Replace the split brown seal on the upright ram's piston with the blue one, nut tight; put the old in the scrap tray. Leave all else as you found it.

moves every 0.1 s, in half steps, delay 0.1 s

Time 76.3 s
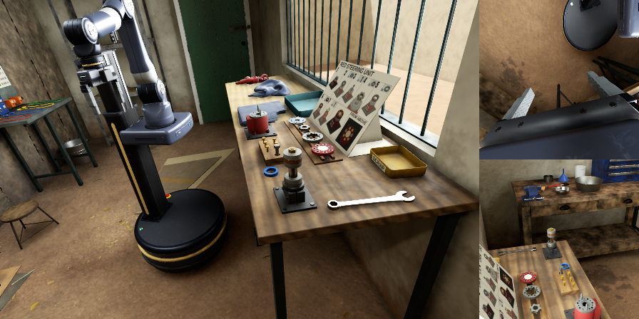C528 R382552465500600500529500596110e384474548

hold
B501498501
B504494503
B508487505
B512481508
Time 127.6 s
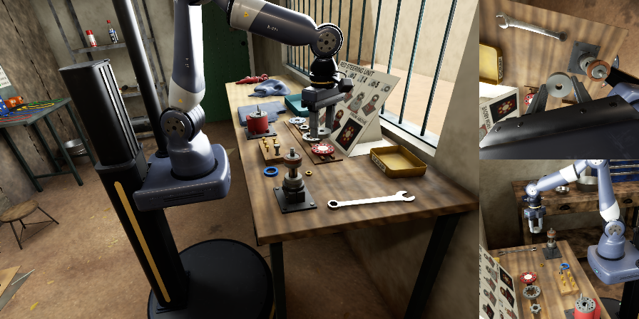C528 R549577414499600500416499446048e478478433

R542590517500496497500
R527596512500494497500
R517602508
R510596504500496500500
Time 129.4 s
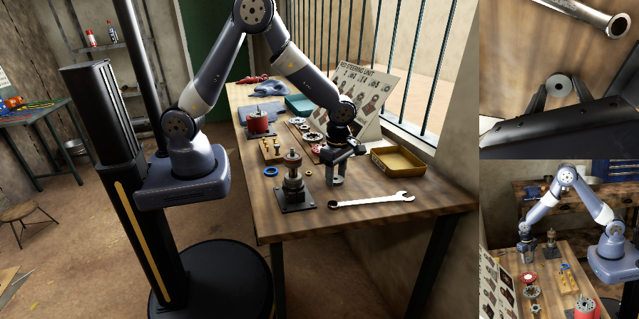C528 R561621419500600500420500440057e509497429

R500494500
R499482499500498500500
R499464499500496500509
R499450499500494500500
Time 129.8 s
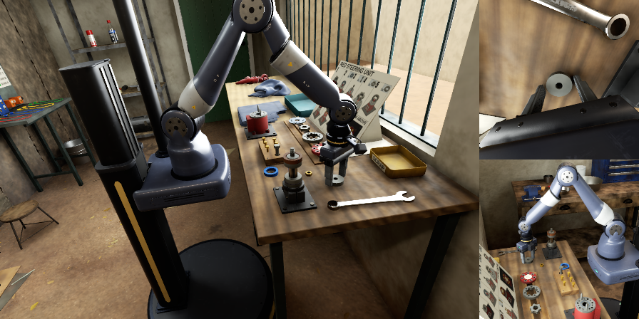C528 R561620419500600500420500440059e508496429

R496430499500494500500
R491414498500494500500
R486402495500494500500
R480402492500494500500
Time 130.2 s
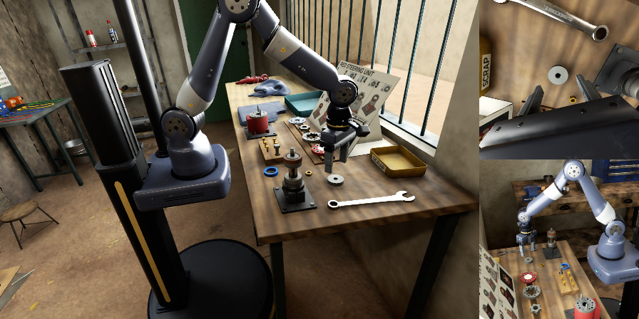C528 R560605419500600500423500436068e499489431

R471404487500494500500
R461408483500492500500
R448420479501492501500
R434430474501494501500
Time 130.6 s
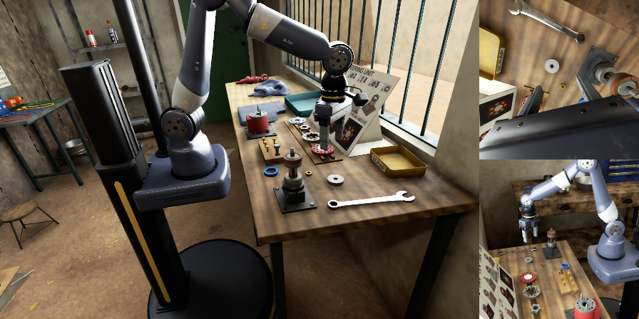C528 R553582416501600500427500432068e480478433

R422448469500494500500
R415468465500494500500
R412494465499494501500
R417524467499494501500
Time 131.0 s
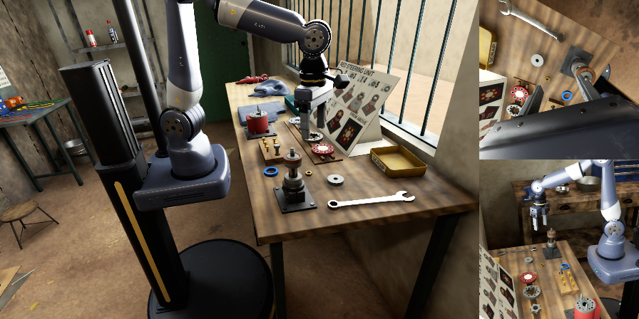C528 R536572408501600500430501429068e464474435

R440546477501494501500
R468554487501494501500
R488548495499492501500
R497534497499492501500
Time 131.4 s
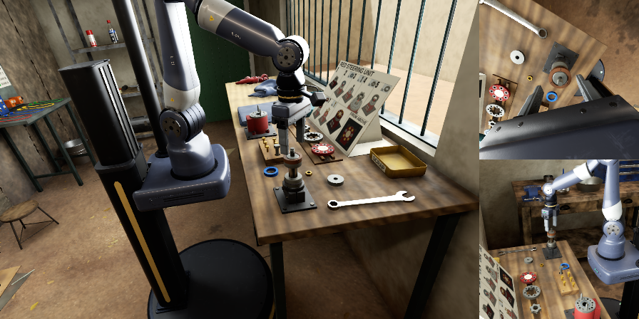C528 R525580404500600501433501426068e462473434

R500522500
R500516500500496500500
R500510500
hold
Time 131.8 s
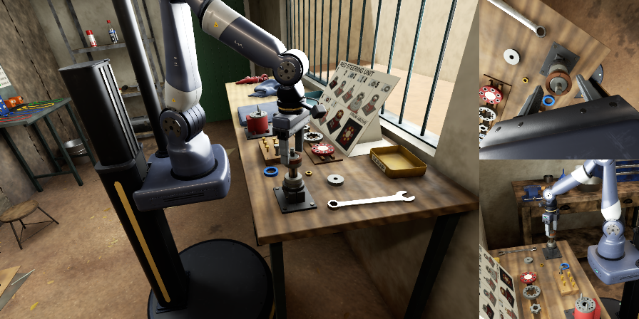C528 R525587404500600500437500423068e466474432

hold
R499500501500500500471
hold
hold
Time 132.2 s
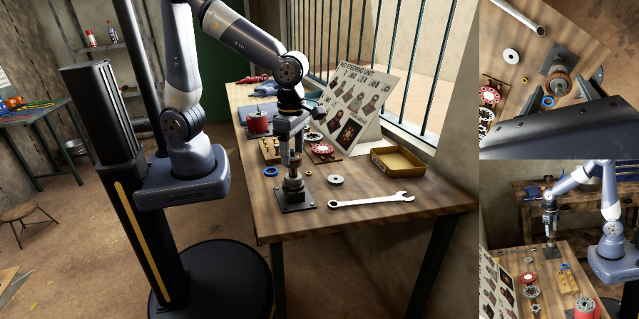C528 R525587404500600500437500423058e466474432

hold
hold
hold
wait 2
R499490499500498500500
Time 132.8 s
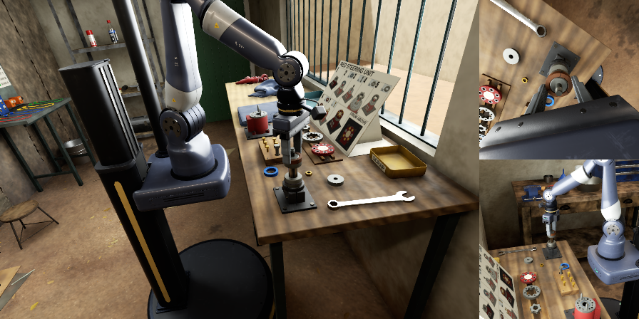C528 R525587404500600500437500423050e466474432

R499482499500496500500
R500472500500494500500
R500464500500492500500
R500458500500492500500
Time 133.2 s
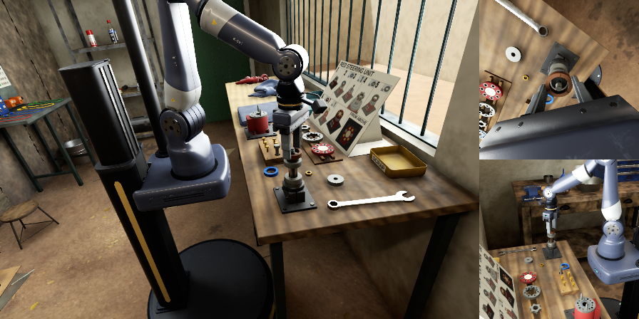C528 R525582404500600500439500420050e464474433

R503454500500492500500
R527456506500492500500
R557464515500492500500
R580480522500490500500
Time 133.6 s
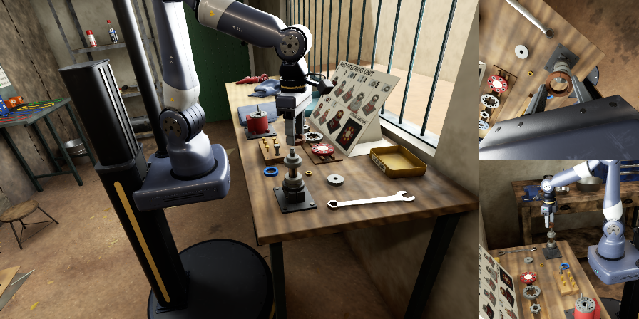C528 R529573405500600500444500417050e460473435

R595490527500490500500
R596496529500492500500
R599500529501492499500
R599504529501492499500
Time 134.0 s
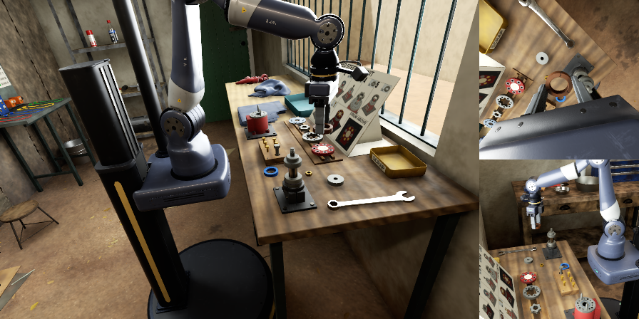C528 R552571412499600500451499413050e478478433

R599506529501492499500
R599510529500492497500
R597514527500492497500
R597518527500490500500
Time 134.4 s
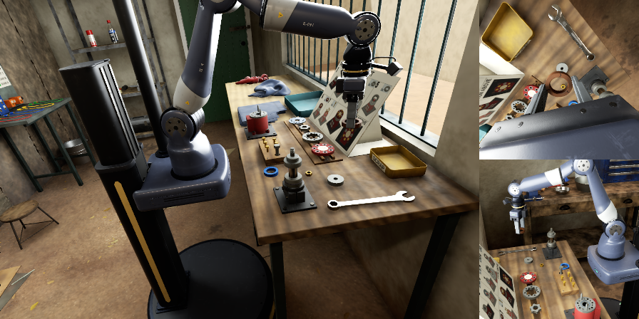C528 R571573418500600500456500410050e491483432

R595522527500490500500
R593532526501492499500
R589538525501492499500
R582550524500492497500
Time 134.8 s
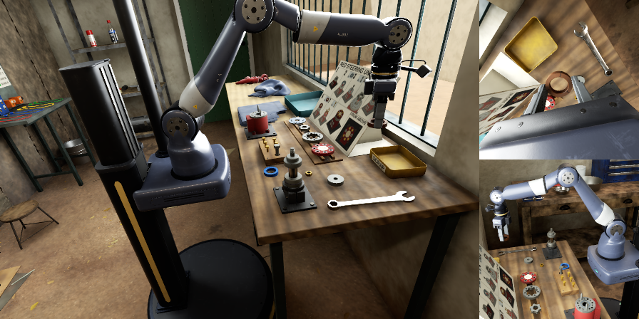C528 R592579424499600500462500407050e509496433

R573562521500492497500
R556574516500492497500
R540582510500492500500
R521570506500494500500
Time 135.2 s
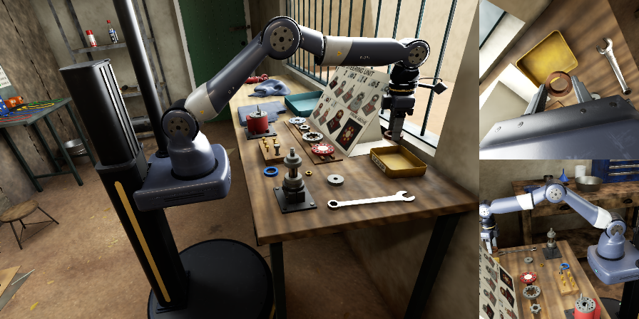C528 R607594428499600500468500405050e524514435

R509552502501496499500
R500524500500496497500
hold
hold
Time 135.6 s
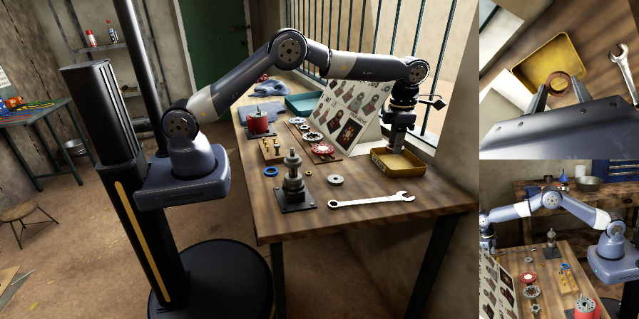C528 R609603429500600500471500404050e528521435

hold
R501520499
R506542500
R504556501
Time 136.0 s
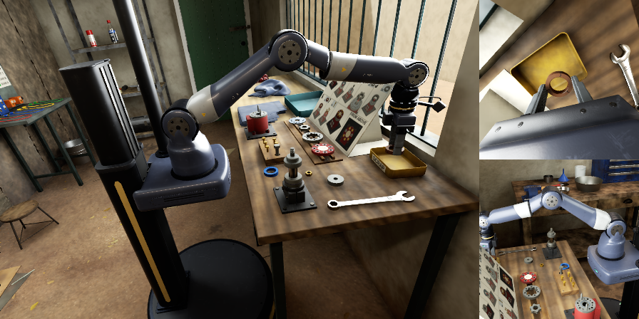C528 R610607429500600500471500404050e528522435

R501554501
R499544499
R499530499
R499520499
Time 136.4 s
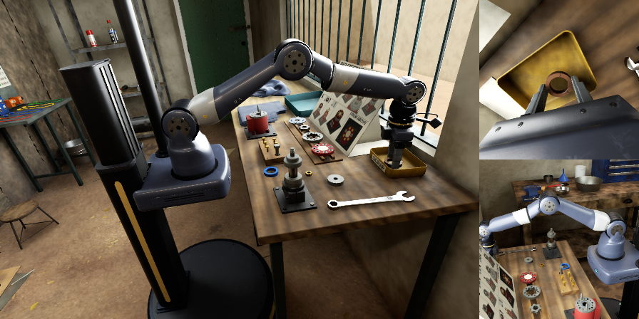C528 R610617429500600500471500404050e531528435

R497514500
R497506500
hold
hold
R497502500500500500511
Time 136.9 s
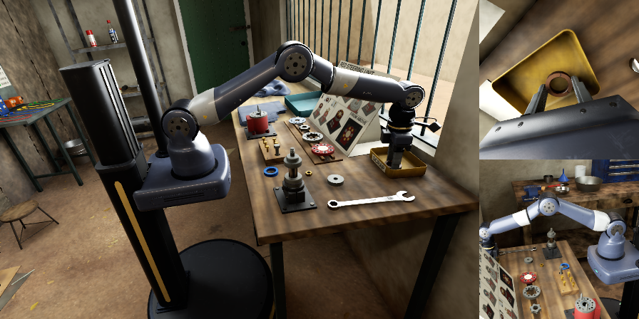C528 R610620429500600500471500404050e532530435

hold
hold
hold
R500490500500504500500
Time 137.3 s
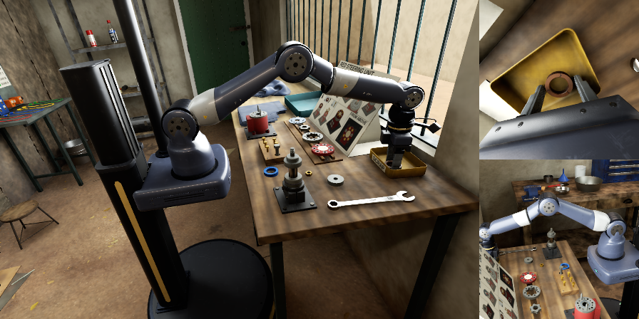C528 R610620429500600500471500404061e532530435

R500478500500510500500
R499462499500516500500
R499448499500522500500
R479446502500526500507
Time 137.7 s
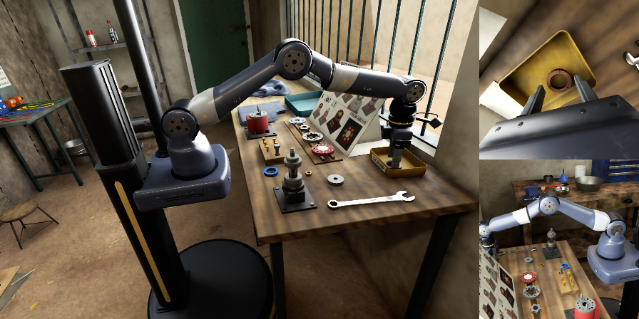C528 R610615429500600500463500407061e531528435

R445456506500526500500
R416466512500526500500
R397476514500526500500
R389486514500526500500
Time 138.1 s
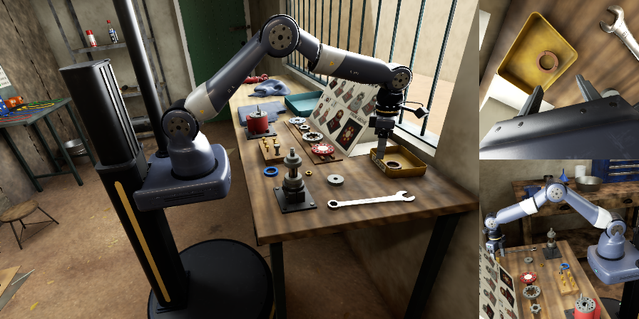C528 R597606431500600500445500417068e523513436

R389492514500526500500
R387496516501528501500
R389498514500528503500
R389498514499526501500
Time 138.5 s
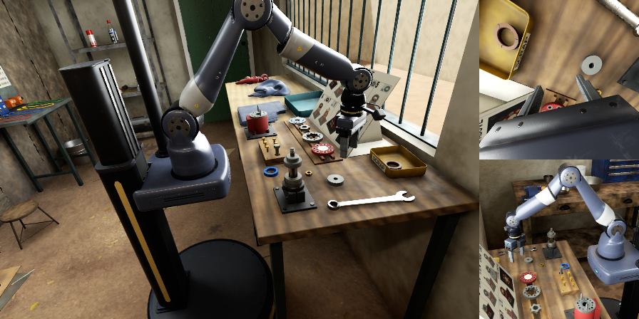C528 R570605434500600500427500432068e505492438

R386500514500526500500
R389500514501526501500
R389502514500526503500
R389504514500526503500
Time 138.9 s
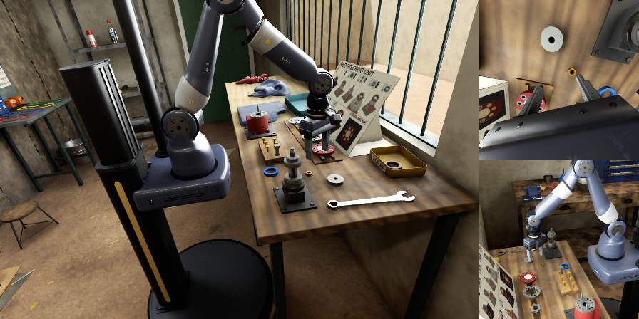C528 R548605437500600500416500446068e493484439

R392506514500526500500
R392510514500526500500
R392514514501526501500
R406520511501524501500
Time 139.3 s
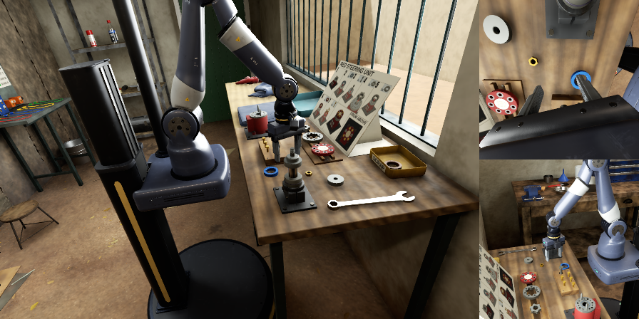C528 R524607440501600500407500464068e480478441

R435526508499518501500
R465522506499510501500
R485512502
R496502499501502501500
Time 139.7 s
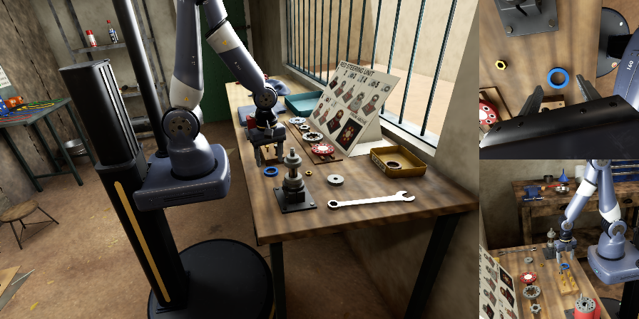C528 R512612442500600500403500475068e476476442

hold
hold
R504514501
R506528503
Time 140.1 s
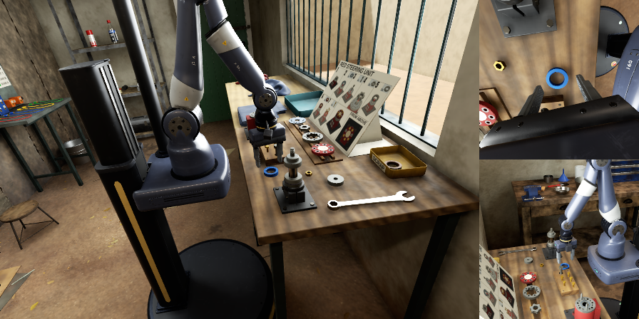C528 R512612442500600500403500476068e476477441

R504534501
R501532499
R500526500
R500518500
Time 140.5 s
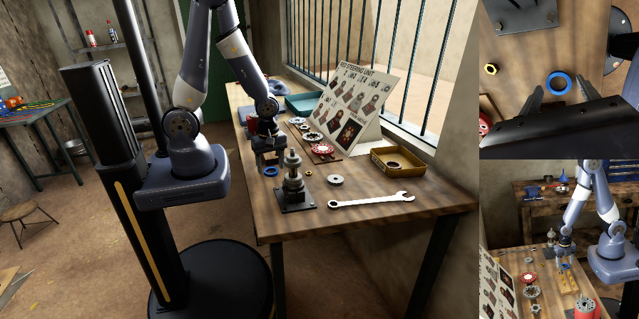C528 R513619442500600500403500476068e485480442

hold
hold
hold
R499500499500500500471
hold
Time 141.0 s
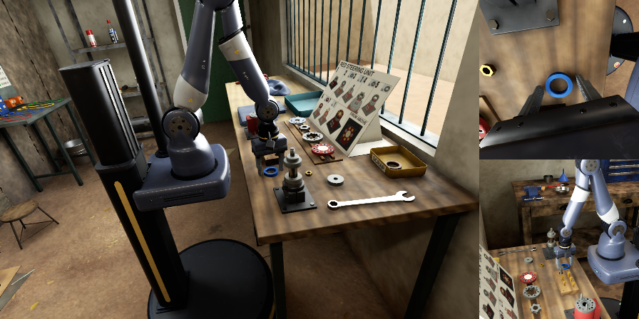C528 R513621442500600500403500476068e488482442

hold
hold
hold
hold
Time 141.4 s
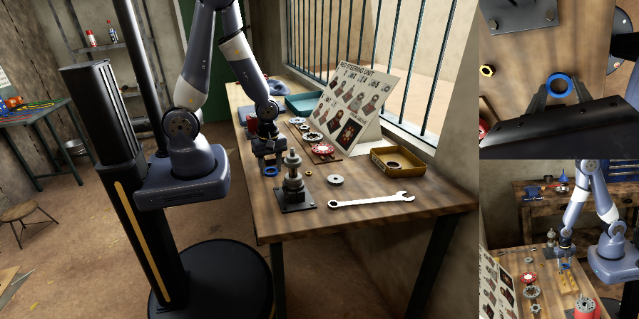C528 R513621442500600500403500476050e488482442

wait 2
R500488500
R500474500
R499454499500498500500
R500434497
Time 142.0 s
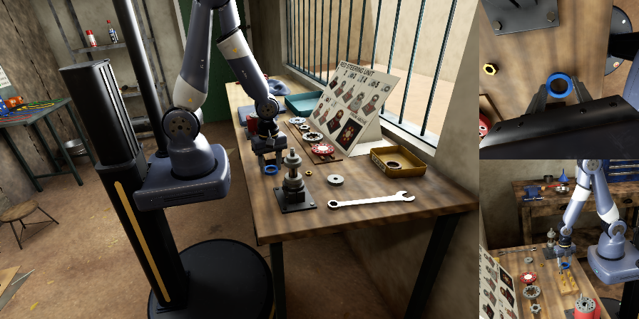C528 R513617442500600500403500476050e481478442

R502414491500498500500
R504400487
R506396479
R510398466500498500500
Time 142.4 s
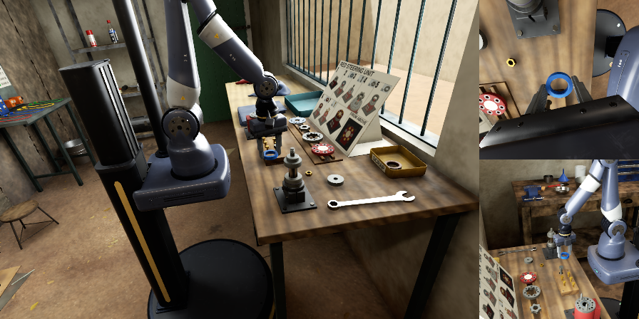C528 R514597440500600500403500474050e458473441

R515404451
R519416438
R524434421
R529454407499498501500
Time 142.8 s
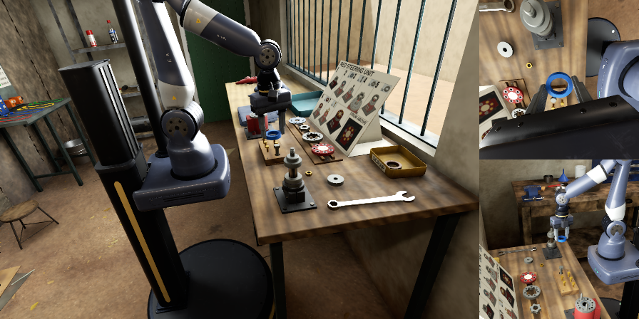C528 R517577429501600501404501474050e448472441

R531476398
R531496401
R525514423
R515526451499498499500
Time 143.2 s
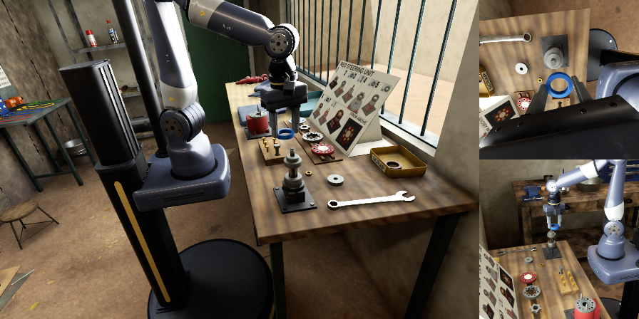C528 R523573410500600501404500473050e455472438

R508520477
hold
hold
R499500499
